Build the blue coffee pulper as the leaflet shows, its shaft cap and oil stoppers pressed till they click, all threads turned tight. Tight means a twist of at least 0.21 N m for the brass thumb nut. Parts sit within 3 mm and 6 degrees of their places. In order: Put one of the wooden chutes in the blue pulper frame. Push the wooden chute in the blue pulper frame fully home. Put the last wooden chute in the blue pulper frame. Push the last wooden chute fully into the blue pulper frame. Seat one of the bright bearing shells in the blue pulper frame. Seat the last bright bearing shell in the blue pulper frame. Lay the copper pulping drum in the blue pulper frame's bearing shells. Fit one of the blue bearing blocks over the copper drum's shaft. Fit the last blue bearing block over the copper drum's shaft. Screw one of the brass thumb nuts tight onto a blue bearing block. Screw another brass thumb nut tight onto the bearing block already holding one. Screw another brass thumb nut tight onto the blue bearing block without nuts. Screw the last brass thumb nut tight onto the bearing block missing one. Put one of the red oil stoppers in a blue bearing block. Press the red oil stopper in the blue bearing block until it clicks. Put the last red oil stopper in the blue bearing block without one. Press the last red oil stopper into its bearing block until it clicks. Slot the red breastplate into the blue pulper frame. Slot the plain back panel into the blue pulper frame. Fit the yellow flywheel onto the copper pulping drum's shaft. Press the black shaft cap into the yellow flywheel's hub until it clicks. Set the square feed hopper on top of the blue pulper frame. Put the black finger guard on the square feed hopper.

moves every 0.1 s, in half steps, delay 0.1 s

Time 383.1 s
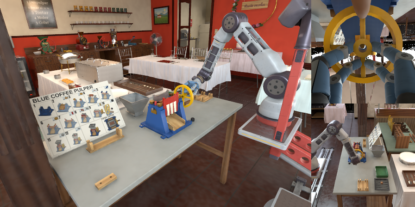C522 R543595532432532434570500428024t519480645i518520646m482509645r482490646e613493535

R497498497
R494498495
R493498492
R492498491
R492498491
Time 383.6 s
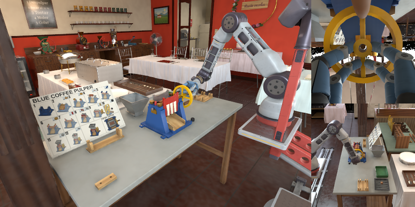C522 R542595530432532434569500428024t519480645i518520646m482509645r482490646e612493534

R492498491
R493496492
R492498491
R492498491
R492498491
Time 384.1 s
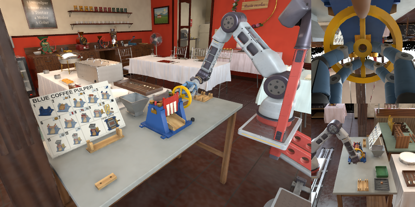C522 R540595528432532434569500428024t519480645i518520646m482509645r482490646e610493533

R492496491
R492498491
R492498491
R492498494
R492496491
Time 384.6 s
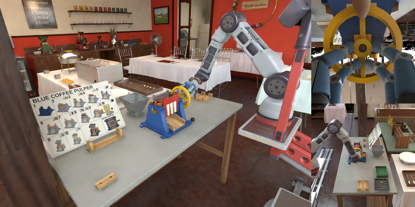C522 R538595526432532434569500428024t519480645i518520646m482509645r482490646e609493531

R492498491
R492498491
R491498492
R492496491t499527486i501460477m501464477r501539472
R492498491
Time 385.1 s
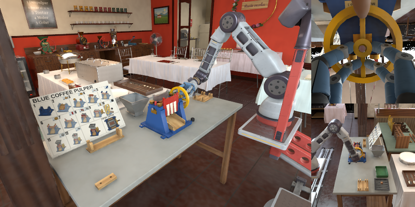C522 R535595524432532434569500428024t519480645i518520646m482509645r482490646e608492530

R495498493
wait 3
R500500500t500517493i500474488m500477488r500526486
Rt500503499i500495499m500496499r500505498
Rt500499500i500500501m500501500r500499500
Ri500501500
Rt500500499
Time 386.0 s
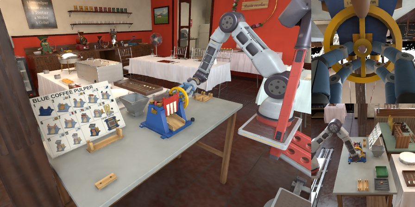C522 R534595523432532434569500428028t519477646i518522647m482511646r482488646e607492529

Rt500500499i500500499m500500499r500500499
Rt500497500i500503500m500503500r500497500
Rt499491501i500508500m500512500r500488500
Rt499489501i500510500m500518500r500483500
Rt500493501i500511500m500515500r500486500
Rt500498500i500508500
R508496506t500504500i500498500m500501500r500499500
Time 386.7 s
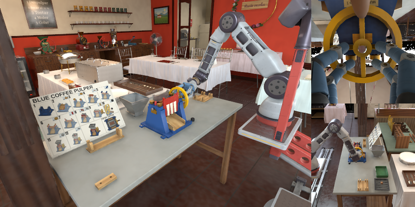C522 R534595523432532434569500428048t518467646i518531646m482526646r482474646e607492529

R522490520
R543476527502502494500t500504500
R561460521510504485500t500501500i500499500m500501500r500500501
R568458486518506471500t500506499i500492498m500491498r500509498
R562480442528510456500t500501500i500499500m500500501r500501500
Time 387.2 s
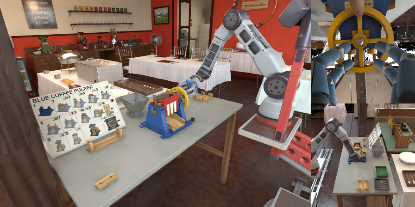C522 R542591527432536436568499427042t518471646i518529646m482527646r482472646e614487528

R550524422535514446500t500503500i500495500m500496500r500505499
R536570434542516444500t500499501i500501501m500504501r500496501
R522600456540518447500r500497501
R515602466538516453500
R512588476530514463500
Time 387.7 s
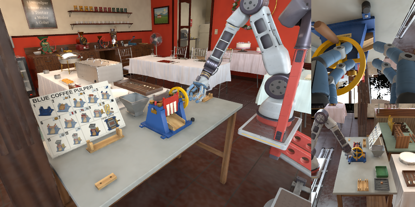C522 R554601514450577461557495418036t518473647i518526646m482526646r482474646e621472505

R508566483524512473500
R505542491515508484500
R502518494509504492500
hold
hold
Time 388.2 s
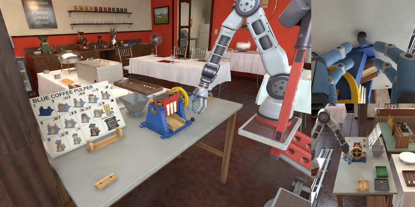C522 R556616510464591480549499413037t518473647i518526646m482527646r482473647e613474500

hold
R493512497500498500500
R487524494
R482534493500498500500
R482534493500498500500
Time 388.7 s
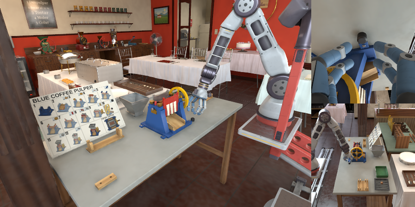C522 R555617510465591480549500413037t518473647i518526646m482527646r482473647e611475501

R483536492
R486534492
R488532493
R489528494
R493518497
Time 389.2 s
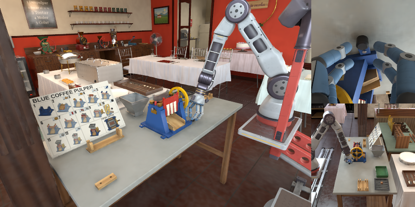C522 R551626508465591479550500414037t518473647i518526646m482527646r482473647e602481504

hold
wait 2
Rt500503500i500497500m500497500r500504500
Rt500506500i500494500m500494500r500507500
Rt500510500i500490500m500491500r500510500
Rt500505500i500490500m500490500r500505500
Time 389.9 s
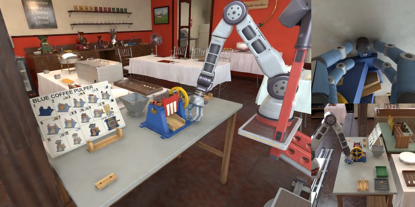C522 R550629507465592480550500413036t518474646i518526646m482526646r482475647e600483504

Rt500505500i500496500m500496500r500506500
Rt500504500i500496500m500496500
Rt500507498i500493498m500493498r500509497
Rt500513495i500484494m500484494r500517493
Rt500516493i500477490m500479490r500522489
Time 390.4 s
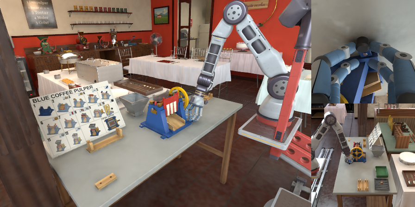C522 R550629507465591480550500413020t518482647i518518646m482516646r482485646e600483504

Rm500485492r500516492
Rm500489495r500511495
R500490500t501514495i500480492m500491496r500510496
R502466501499496502500r500509496
R501448506504482508500t500511496i500484494m500494498r500506498
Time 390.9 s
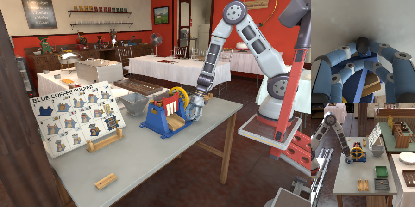C522 R550628507465591480550500414016t518484646i518516646m482507642r482495642e600482504

R500442513509458518500t500506498i500490497m500500501r500500501
R500452516513440526500t500505499i500493499m500503502r500497502
R500462516515430530500i500493498m500502501
R499470517518428532500i500492497r500499500
R498472519521428535500i500492497r500498500
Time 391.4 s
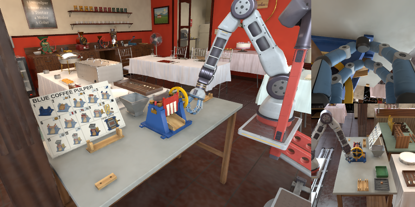C522 R550616510460587473577516438018t519483647i518517647m482509644r482494644e610477503

R498474519521430538500t500505498i500493498m500501500r500495501
R499476517523432539500t500504498i500495498m500502500
R501478521524434540500
R501480521525434543500i500494498m500501500
R501486524526436544500t500507498i500489497m500496499r500503499
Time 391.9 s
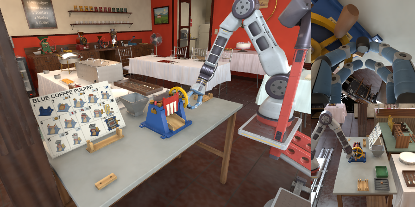C522 R550609514452579462587550496018t519483646i518517646m482511644r482491644e614477508

R500488526528438545500t500511496i500484494m500491496r500509496
R499488527529440547500t500512495i501482493m500489495r500511495
R500490526528440548500t500512496i501483494m500492497r500508497
R500492528529442549500t500510497i501485495m500495499r500504499
R499494530531444551500i501486495m500496499r500503499
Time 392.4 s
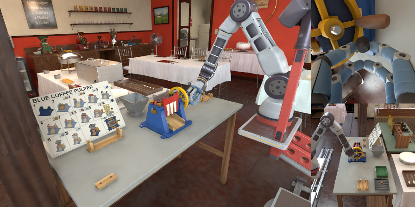C522 R549606520446569452549572550017t519484646i518516646m482507643r482495642e615480516

R499496530531446554500t500508497i501488495m500498499r500502499
R499498530533448555500t500506498i501491497m500501500r500499500
R499498533534452556500t500505498i501493498m500503501r500497501
R499498533536454557500t500504499i501495499m500504502r500496502
R501500534535454559500t500503499i501495499m500504502r500496502
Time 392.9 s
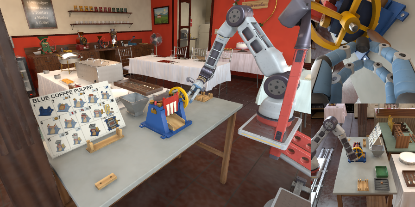C522 R549604528440557444486561578018t519483647i518517646m482508644r482493643e614486526

R499500533536456560500i501495498m500503501
R499500530535460559500i501496499r500498501
R496500525534464556500t500503499i501496498m500502500r500498500
R489500514528472545500i501496499
R480500496519484531500i502495498r500499500
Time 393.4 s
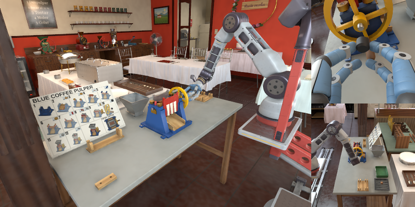C522 R549604535436544437437517576019t519483647i518517647m482512645r482489645e614494536

R480500486509492515500t500504499i502493498m500498500r500502500
R489500488503498505500i502493498
Ri502494498
Ri502494498
Ri502494498
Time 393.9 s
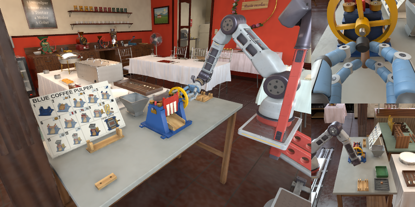C522 R545604534435541436430500571018t519482647i518517646m482511645r482490645e612495537

Ri502495499m500501500r500499500
R500498500504500495500t500503499i502496499m500502500r500498500
R498494499509500492500i501497499m500503500
R498494499509500492500i501497499r500497501
R497498497i501496499r500499501
R495502496t500504499i501493498m500498500r500502500
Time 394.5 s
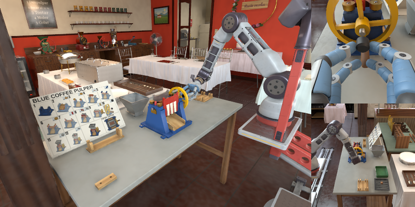C522 R545603534437546438430500571019t519482647i518518647m482513645r482489645e612493534

R493500492i501493498
R492500491i501493498r500502499
R492498491t500505498i501494498
R491500492t500504499i502495499
R491500492i502496499m500502501r500498501
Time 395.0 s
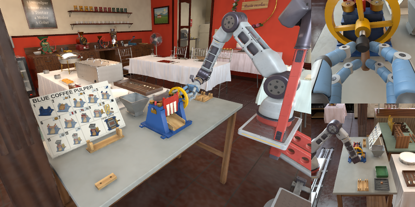C522 R544603532437546438430500571018t519482647i518517647m482512645r482490645e611492533

R491500492t500503499i501497499
R492498491t500502499i501497499m500503501r500497501
R492500491i501497499
R493500492i501497499
Ri501497499r500499500
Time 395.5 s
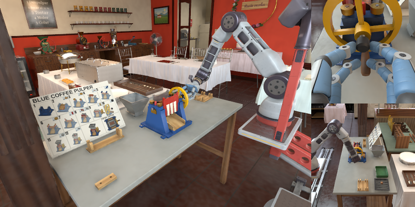C522 R542603530437546438430500571019t519482647i518518647m482514646r482488646e610492532

Rt500503499i501495498m500499499r500501499
Rt500504499i501494498m500498499r500502499
Ri501493498m500497499r500503499
Rt500505498i501494498
Rt500508497i501489496m500494498r500506498
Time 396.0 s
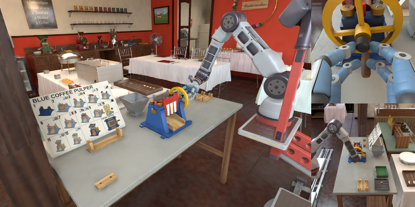C522 R541603530437546438430500571019t519483647i518517647m482513646r482489645e610492531

Rt500513495i501483493m500488495r500512495
Rt500515494i501479491m500485493r500515493
Ri501479491r500511494
Ri501478491r500511495
Ri501478491
R498500499i501478491
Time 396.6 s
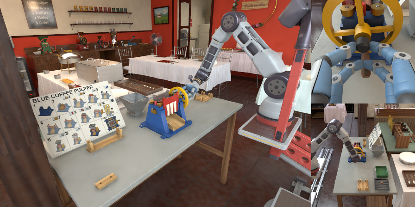C522 R541603530437546438430500571016t519484647i518516646m482507643r482495643e610492531

R497500497t499515494i501479491
R495500496i502479491
R495500496i502479491
R495500496t500515494i502479491
R495500496i502479491
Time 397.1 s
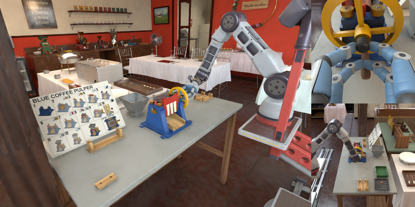C522 R540603529437546438430500571016t518484647i518516646m482507643r482495643e609492531

R494500495i502479491
R495500493i501479491
R495500493t501517493i501477490m500487494r500512494
R497498495t501520491i501473487m500483491r500516491
R494498495t501522489i501469484m500480488r500520488
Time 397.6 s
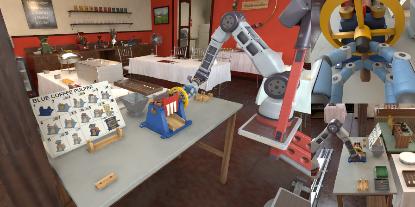C522 R539603528437546438430500571016t518484647i518516646m482506643r482495643e608492530

R494498495t500525488i501465481m500476486r500523486
R494498495t500527486i501462478m500473483r500527483
Rt500530484i501459474m500470480r500529479
Ri501459474
Ri501459474
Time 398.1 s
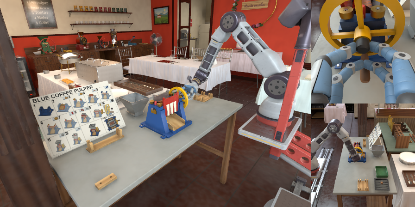C522 R539603528437546438430500571015t518485646i518516646m482506643r482496642e608492530

Ri501459474r500529480
hold
R493498492
R492498491
R490498490
R489498488
hold
R500500500500500500500
R500498500
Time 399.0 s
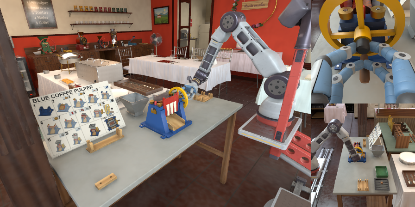C522 R539603527437546438430500572015t517485646i518516646m482506643r482496642e608492530

hold
hold
hold
hold
R498498499500498500500t501524488i500466482m500476485r500524485
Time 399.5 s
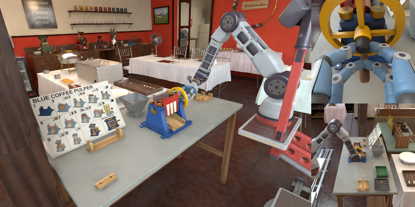C522 R539603528437546438430500572015t518485646i518516646m482506643r482496642e608492530

R502498501t500510496i500486495m500490495r500510495
Rt500499500i500500501m500500501r500500501
Ri500501500m500501500r500499500
Rt500499500
Ri500500499m500500499r500500499
Rt500498499i500502499m500502499r500498499
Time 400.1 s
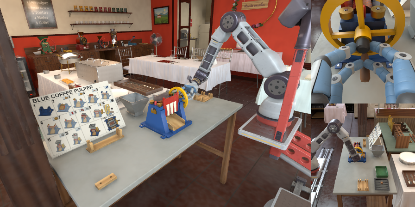C522 R539603528437546438430500571020t517482647i518519647m482508643r482494643e608492530

Rt500494500i500506500m500509501r500491501
Rt501489500i500510500m500514503r500484503
Rt501493500i500508500m500514503r500484503
Rt501497500i500503500m500510502r500488502
R502500501m500506501r500493501
hold
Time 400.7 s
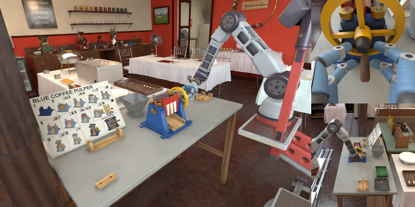C522 R539603528437546438430500571038t518473646i518527646m482522646r482478646e608492530

hold
hold
R516494515m500501500
R529484534502498501500
R525472558513492506500
R499468571531484509500
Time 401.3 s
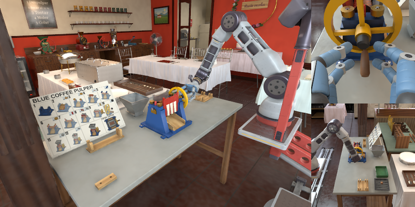C522 R542602531437546438430500571036t519474646i518526646m482526646r482475646e611492531

R450472565549472516500
R403478547560462518500
R375484538565456519500
R370484537565454519500
R370486537563450517500
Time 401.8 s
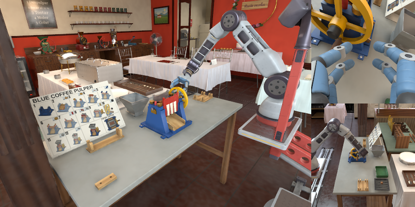C522 R531596544444561443418470549036t519474646i518526646m482526647r482475646e607491528

R370484534561448516500
R371486535560444512500
R374486535557442510500
R378486533552444509500
R388488531546448506500
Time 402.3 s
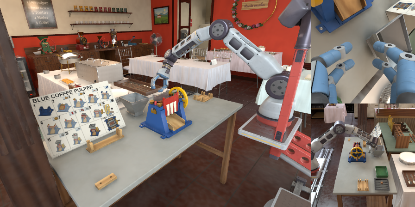C522 R496592554459582460417449479036t519474646i518526646m482526647r482475646e589503525

R412492524536458503500
R438496517524470502500
R470496509512484502500
R489500504504494501500
hold
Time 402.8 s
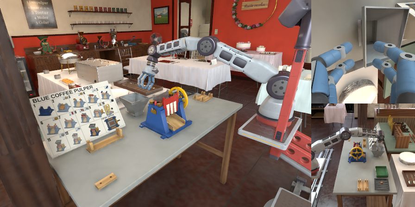C522 R477591559468590471432457441036t519474646i518526646m482526647r482475646e575523526

hold
hold
R496512492t500503500i500497500m500497500r500502500
R494524485500502500500t500504499i500495499m500494499r500505499
R491534480t500512497i500483495m500482495r500518495
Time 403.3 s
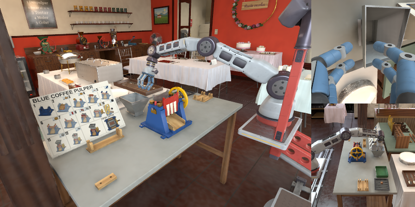C522 R476592559468590472432457440034t519475646i518525646m482525646r482475646e575523525

R489534481t500501500i500499500m500499500r500501500
R488538483t500505499i500492498m500492498r500507498
R488538486t500495502i500507503m500508503r500492503
R489536488
R489530491m500507502
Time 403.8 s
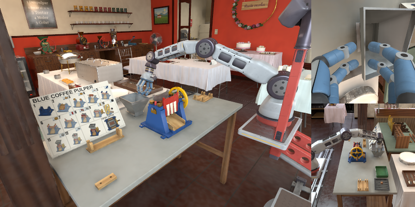C522 R474601554468590472432457441022t519480646i518518645m482518645r482482645e573525524

R492518494
hold
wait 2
Rt500504500i500496500m500496500r500504500
R500500500500502500500t500505500i500495500m500495500r500505500
Rt500505500i500495500m500494500r500505500
